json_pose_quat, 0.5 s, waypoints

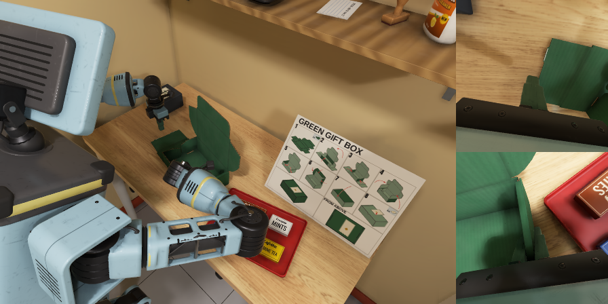R 502 -198 28, 57 -19 -80, -33 -94 0, 9. L 626 180 45, 0 0 -100, -31 -95 0, 0. Base. Camera 4 -620 902, 56 40 -72, 58 -82 0
{"right": {"position": [0.502, -0.198, 0.028], "rotation": [0.051, 0.936, -0.158, 0.311], "gripper": 0.009}, "left": {"position": [0.626, 0.180, 0.045], "rotation": [0.000, 0.987, -0.158, -0.001], "gripper": 0.000}, "base": [0.000, 0.000, 0.000]}

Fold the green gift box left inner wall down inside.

{"right": {"position": [0.504, -0.200, 0.025], "rotation": [0.055, 0.932, -0.154, 0.322], "gripper": 0.008}, "left": {"position": [0.629, 0.180, 0.026], "rotation": [0.000, 0.987, -0.160, 0.000]}}
